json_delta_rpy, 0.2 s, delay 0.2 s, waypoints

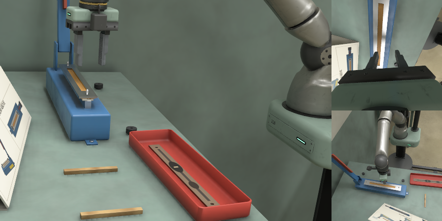R 663 -22 138, 0 0 -100, -98 -20 0, 47. Camera 916 1164 422, -34 -89 -31, -94 33 9

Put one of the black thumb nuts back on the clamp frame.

{"arm": {"position": {"x": -52.6, "y": 92.3, "z": 0.0}, "rotation": {"roll": -0.1, "pitch": -0.1, "yaw": 20.7}, "grip": 0.40}}
